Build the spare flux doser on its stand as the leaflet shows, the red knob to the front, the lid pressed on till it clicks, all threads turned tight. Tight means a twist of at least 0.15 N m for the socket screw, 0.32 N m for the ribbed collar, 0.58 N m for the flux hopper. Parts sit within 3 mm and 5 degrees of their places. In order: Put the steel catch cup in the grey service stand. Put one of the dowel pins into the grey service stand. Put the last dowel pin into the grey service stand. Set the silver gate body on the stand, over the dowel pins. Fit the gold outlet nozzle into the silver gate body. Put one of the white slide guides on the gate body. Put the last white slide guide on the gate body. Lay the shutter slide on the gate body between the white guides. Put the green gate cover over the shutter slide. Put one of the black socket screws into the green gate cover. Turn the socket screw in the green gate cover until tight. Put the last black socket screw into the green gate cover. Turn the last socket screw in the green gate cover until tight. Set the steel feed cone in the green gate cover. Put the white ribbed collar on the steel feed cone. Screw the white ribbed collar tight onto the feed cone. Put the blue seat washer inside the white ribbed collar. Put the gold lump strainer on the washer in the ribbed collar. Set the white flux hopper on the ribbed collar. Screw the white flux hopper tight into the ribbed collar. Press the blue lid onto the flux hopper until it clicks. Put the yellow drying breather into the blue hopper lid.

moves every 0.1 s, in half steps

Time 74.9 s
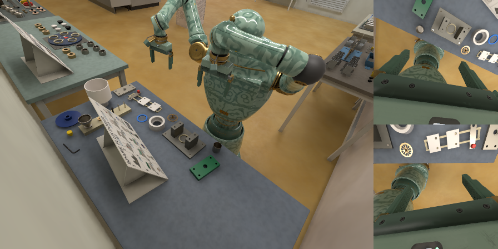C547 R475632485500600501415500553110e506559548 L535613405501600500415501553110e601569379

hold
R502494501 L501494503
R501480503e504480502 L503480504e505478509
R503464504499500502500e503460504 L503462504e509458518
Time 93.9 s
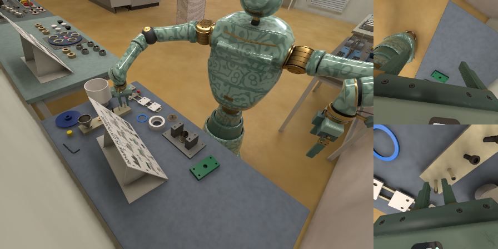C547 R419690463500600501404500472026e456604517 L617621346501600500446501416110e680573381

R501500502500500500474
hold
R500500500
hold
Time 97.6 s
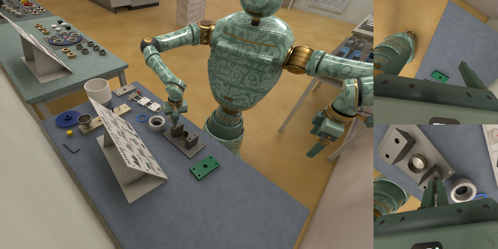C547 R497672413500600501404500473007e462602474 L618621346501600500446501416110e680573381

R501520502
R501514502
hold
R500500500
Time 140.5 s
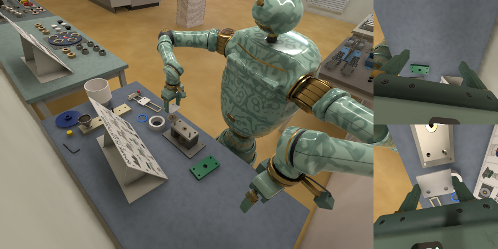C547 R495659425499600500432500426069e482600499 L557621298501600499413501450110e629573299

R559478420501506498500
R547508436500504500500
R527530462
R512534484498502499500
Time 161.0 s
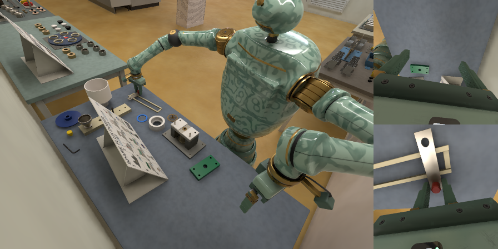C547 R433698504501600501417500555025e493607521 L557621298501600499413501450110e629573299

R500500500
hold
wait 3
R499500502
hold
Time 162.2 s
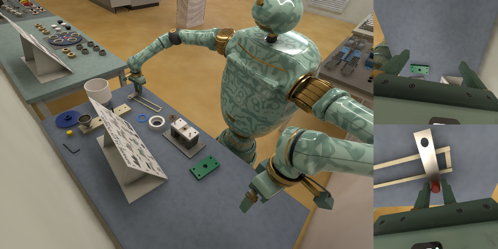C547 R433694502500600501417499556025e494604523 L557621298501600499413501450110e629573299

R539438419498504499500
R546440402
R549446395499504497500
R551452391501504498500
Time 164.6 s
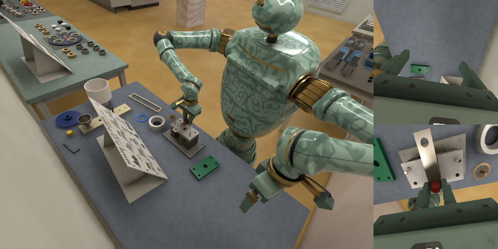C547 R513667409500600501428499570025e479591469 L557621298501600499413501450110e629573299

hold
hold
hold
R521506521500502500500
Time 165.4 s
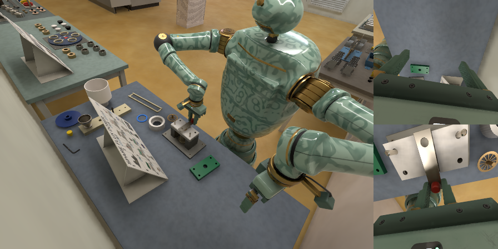C547 R521674417500600501429499570025e479595471 L557621298501600499413501450110e629573299

R506524505
R502512501
R499504502
hold
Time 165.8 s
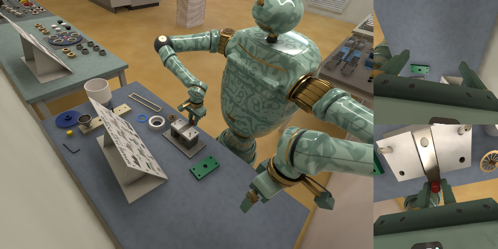C547 R521676417500600500429499570025e479597471 L557621298501600499413501450110e629573299

hold
R500482500
R502466501
R502470501
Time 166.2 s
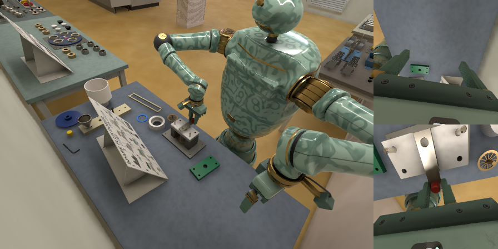C547 R521672417500600501429500570025e479594471 L557621298501600499413501450110e629573299

hold
hold
hold
R497514496
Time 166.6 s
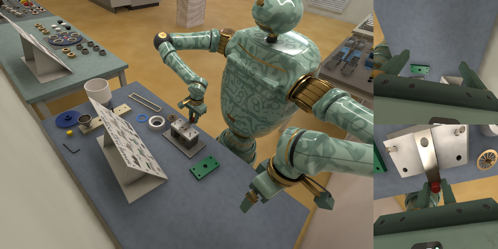C547 R521671417500600501429499570025e479593471 L557621298501600499413501450110e629573299

R494526495
R495528497497498501500
R498520499
hold
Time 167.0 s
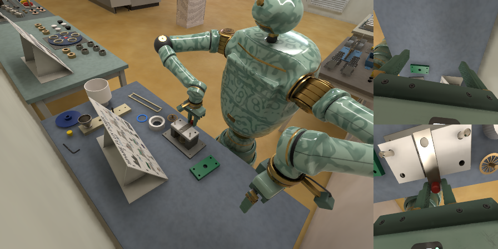C547 R520676417499600499428500570025e479597471 L557621298501600499413501450110e629573299

R502506501
hold
hold
R502492501
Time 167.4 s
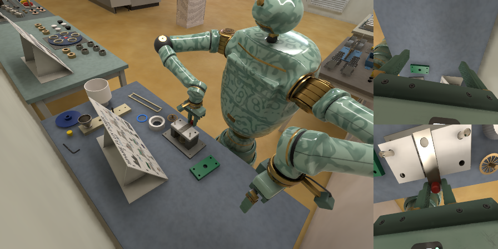C547 R520676417499600499428500570025e479597471 L557621298501600499413501450110e629573299

R502480501
R500474500
R502476501
R502484501e499494502
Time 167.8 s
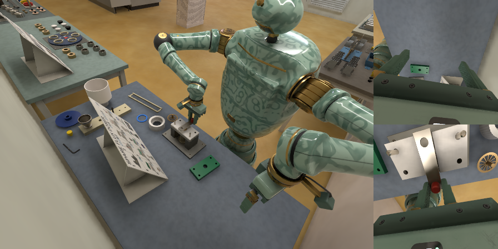C547 R521672417499600500428500570025e479594472 L557621298501600499413501450110e629573299

Re499502502
hold
hold
R500512500
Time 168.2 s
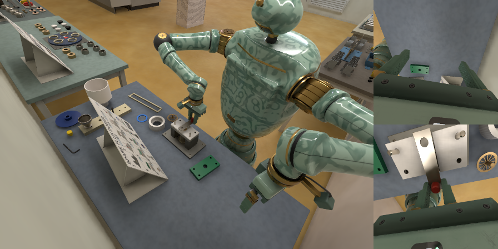C547 R521671417500600500428500570025e479594472 L557621298501600499413501450110e629573299

R500526500
R500528500
R502520501
R502510501
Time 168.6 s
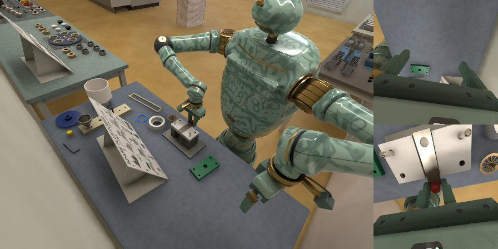C547 R520676416499600499428500570025e479598472 L557621298501600499413501450110e629573299

hold
R504504502
R503504504
R502504505
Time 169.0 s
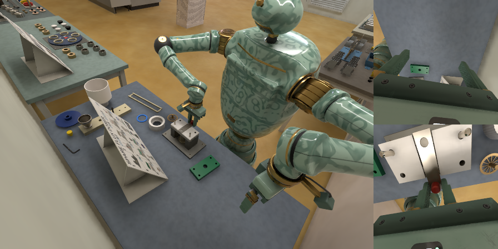C547 R520676416499600499428500570025e479598472 L557621298501600499413501450110e629573299

R499504506
R498504504
R496504500503502499500
R497504496
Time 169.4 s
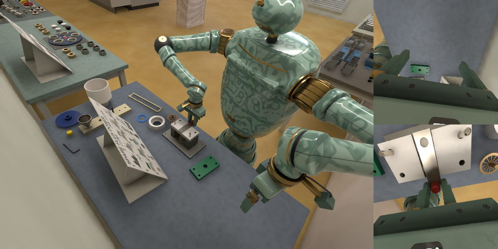C547 R520676417499600500428500570025e479598472 L558621298501600499413501450110e629573299

R500504496
R504504497
R506504501
R506504505
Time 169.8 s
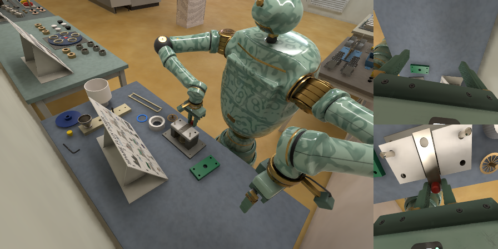C547 R521676416499600500429499570025e479598471 L557621298501600499413501450110e629573299

R504504506
R499504506
R496504505
R495504502
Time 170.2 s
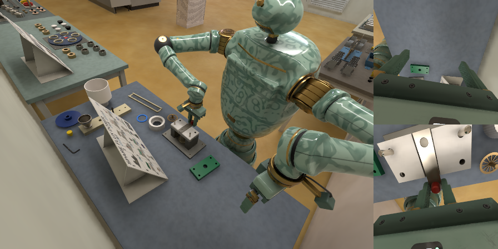C547 R521676417499600500428500570025e479598472 L558621298501600499413501450110e629573299

R495504497
R497504496
R502504496
hold
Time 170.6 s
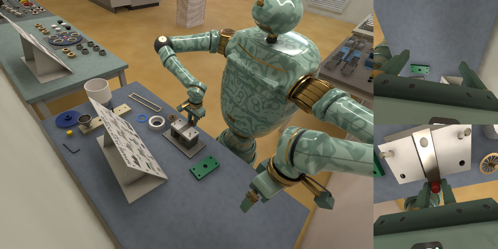C547 R520676416499600500429499570025e479598471 L557621298501600499413501450110e629573299

R504504500
R503504504
hold
R501504503
R501504503
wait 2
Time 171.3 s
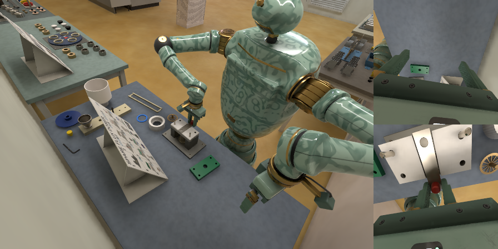C547 R520676416499600500429500570025e479598471 L558621298501600499413501450110e629573299

R501504503501500498513
hold
hold
hold
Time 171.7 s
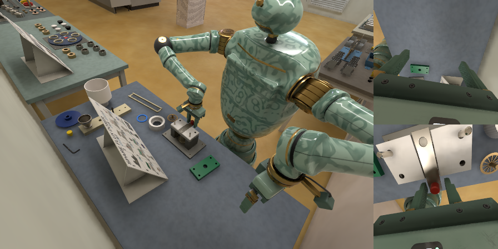C547 R520677417500600500429500570038e479598472 L557621298501600499413501450110e629573299

R502486501 L497510514500506500474
R502460501 L490532535500514500500
R493436505 L482554560500526500500
R481422515 L478568576500536500500
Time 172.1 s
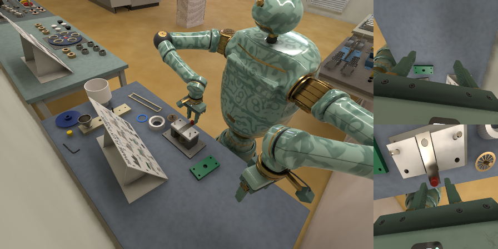C547 R519668417500600500429500570038e479593473 L555629306501600499407501462084e627574298

R462420533 L476576586502546501500
R443424552 L472578589502550501500
R426430564 L473580592502556501500
R418436572 L473578592502558501500
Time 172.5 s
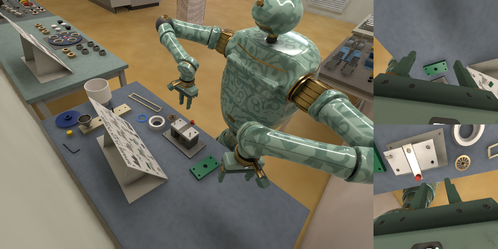C547 R507652428500600499429500570038e480582490 L549645324502600499400502498084e617577297

R416440572 L474580590502560501500e423514503
R416442572 L474580590502562501500e413518509
R415442574 L474580590502562501500e405524516
R415442574 L474580590502560501500
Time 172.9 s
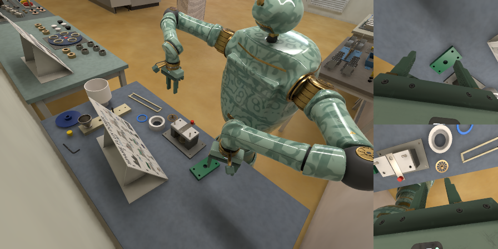C547 R492642441500600499429500570038e487578513 L545659340502600500406502535084e599581299

R415442574 L473582587502558501500
R416444572 L474582585502554501500
R416444572 L476586577501550503500
R415444574 L480590568501544503500
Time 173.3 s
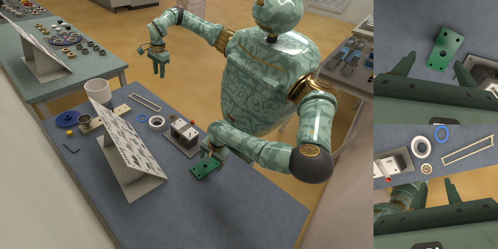C547 R475630455500600500429500570038e495579525 L540677358502600500427502568084e579590306

R426448566 L485580548501534503500
R441460552 L492558525502522501500
R462474533 L498534508
R483488516 L499514502499504502500
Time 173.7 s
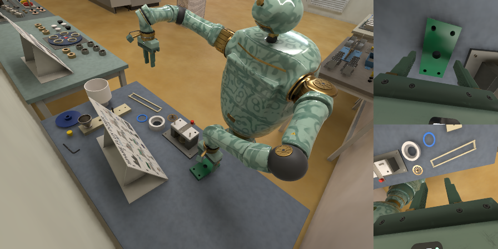C547 R462621466500600500429500570038e497578528 L538690364502600500440501580084e571598312

hold
hold
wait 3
L501500498
hold
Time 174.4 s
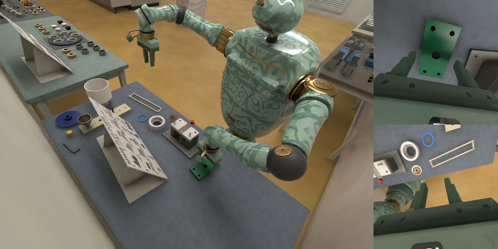C547 R461621467500600501429500570038e497578528 L538690364501600500440501580084e571598312

L503500499
hold
hold
L498518499
L497536501
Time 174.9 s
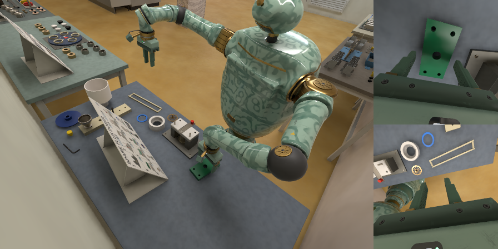C547 R461621467500600500429500570038e497578528 L538692364501600500440501580084e571599312

L498538499
L500526500
L500514500
hold
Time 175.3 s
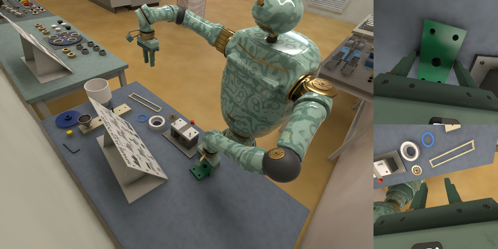C547 R461621467500600501429500570038e497578528 L537698364501600500440501580084e570603313

hold
L500498500500500500460
L500498500500500500460
L502498501500500500460
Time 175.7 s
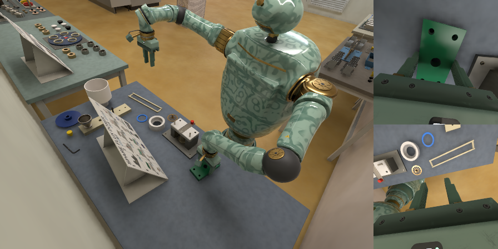C547 R461621467500600501429500570038e497578528 L537698364501600500440501580069e570603313

L502498501500500500490
L500498500500500500490
L500498500500500500490
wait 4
L500470500
L500440500
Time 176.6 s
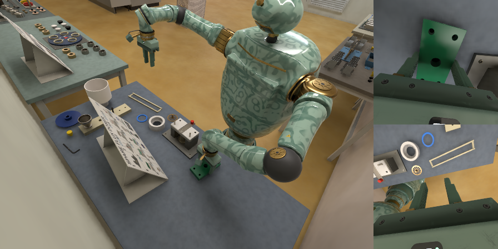C547 R461621467500600501429500570038e497578528 L537696364501600500440501580069e570602313

L500412500
L502398501
L502390501
L502398501
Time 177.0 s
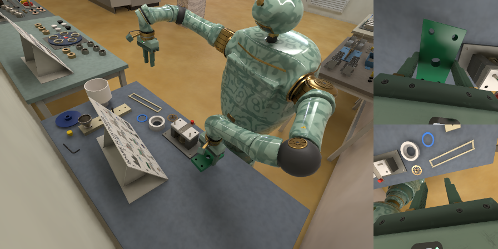C547 R461621467500600501429500570038e497578528 L537674364501600500440501580069e573589310

L500418500
L500442500
L502470501
L500488500
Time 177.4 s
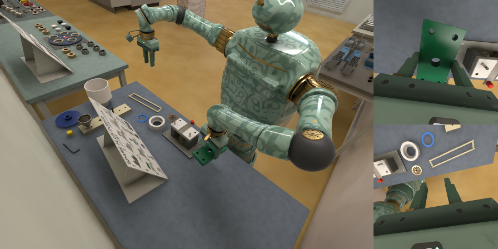C547 R461621467500600501429500570038e497578528 L537664364501600500440501580069e575581309

hold
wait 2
B499498503
B498493507
B497488513
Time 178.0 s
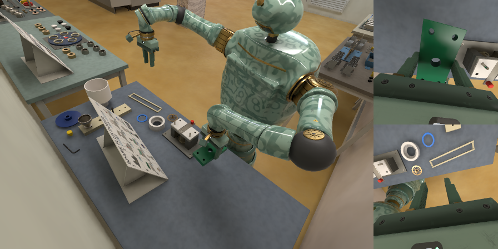C547 R461621466500600501428499569038e496578529 L538664364501600500440501580069e576581310

B495483519
B494478525
B493473529
B492469534
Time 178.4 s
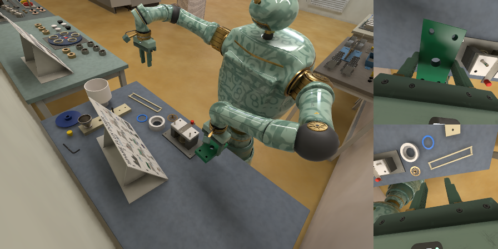C547 R457621466500600501424499565038e488578530 L540664369501600500434501575069e582581317

B491464539
B490460543
B489457547
B489455549
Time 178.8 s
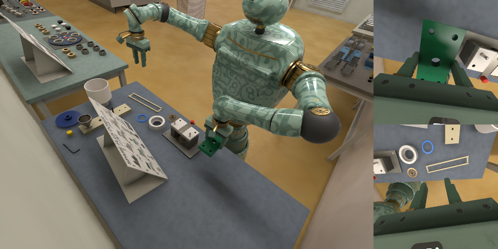C547 R449621464500600501416500555038e472578531 L544664378501600500426501567069e592581331

B489453551
B488450554
B488449556
B488447557
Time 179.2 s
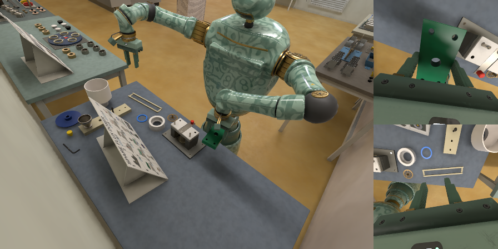C547 R440621459500600501409500541038e453578530 L547664389501600500416501555069e602581351

B488447557
B488449556
B488450555
B488451554
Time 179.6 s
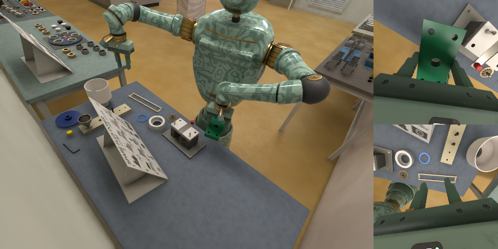C547 R432621453500600500403500526038e432578525 L548664402501600500408501540069e608581373

B488452551
B489454549
B490457547
B490461543
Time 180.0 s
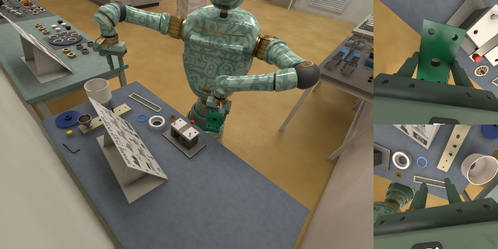C547 R425621448500600500401500513038e415578518 L548663412501600501404501528069e611581393

B491465539
B492469534
B493473529
B494477524
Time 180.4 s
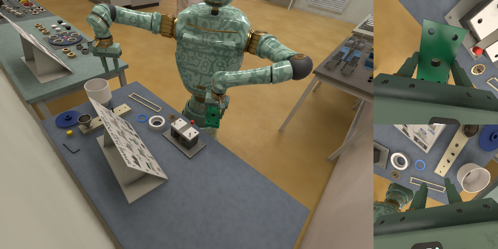C547 R421621443500600500400500503038e404578512 L547664420501600501402501518069e612581407

B495483518
B497488513
B498494508
hold
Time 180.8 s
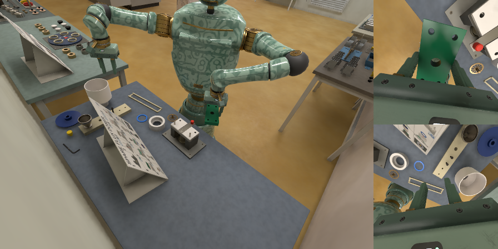C547 R419621440500600500400500497038e400578509 L545663424501600501401501513069e611581413

hold
hold
hold
L477488499500476500500
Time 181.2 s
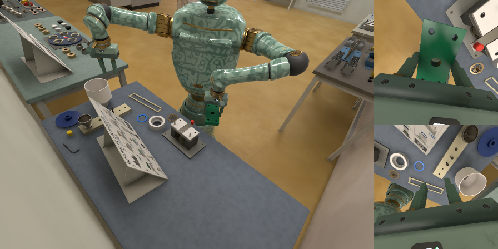C547 R419621440500600500400500497038e400578509 L546664424501600501401501513069e612581413

L454478496500450500500
L441472494500432500500
L441474494498424501500
L442474496498420501500
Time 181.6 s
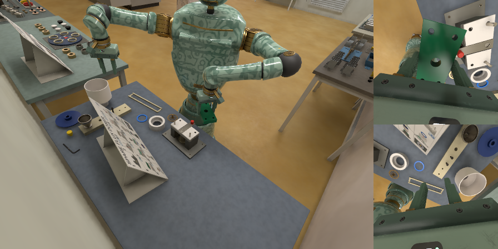C547 R419621440500600500400500497038e400578509 L535659422501600501405502469069e603581411

L444476495498424501500
L453488496501440502500
L468500498501460502500
L485504499
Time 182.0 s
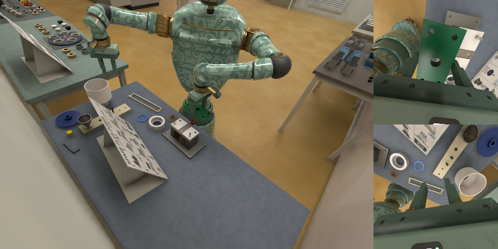C547 R419621440500600500400500497038e400578509 L525657421501600501428502431069e595583411

L496500499498494501500
hold
hold
L485504486
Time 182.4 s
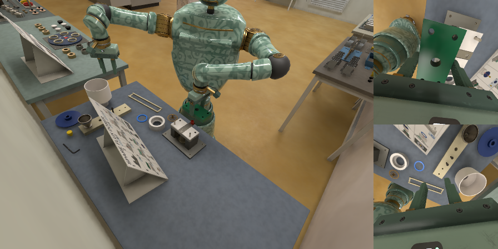C547 R419621440500600500400500497038e400578509 L525657421501600500430501429069e594584411

L469510468
L457512457
L454512454
L454514456
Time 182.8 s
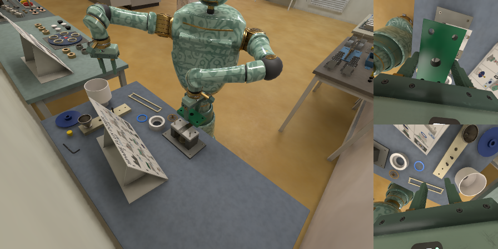C547 R419621440500600500400500497038e400578509 L518659415501600501429501429069e586586411

L460518460
L472524473
L487526487
L497524497
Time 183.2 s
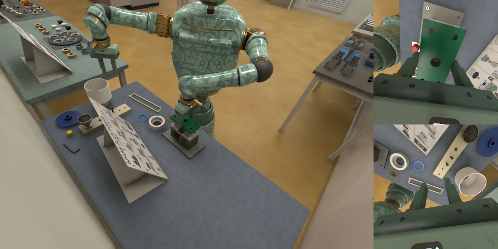C547 R419621440500600500400500497038e400578509 L510664407501600501429501429069e580589412

L500518500
hold
L501502502
hold
hold
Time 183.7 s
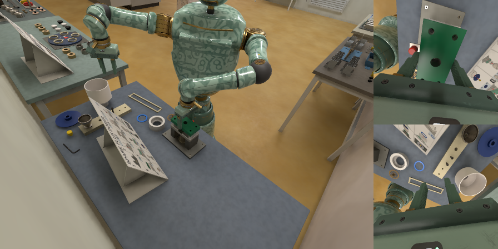C547 R419621440500600500400500497038e400578509 L510667407501600500429501429069e580591412

hold
L500510500
L500522500
L500524500
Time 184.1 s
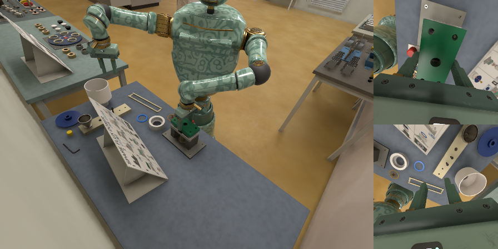C547 R419621440500600500400500497038e400578509 L510670407501600501429501429069e579593412

L502518499
hold
hold
hold
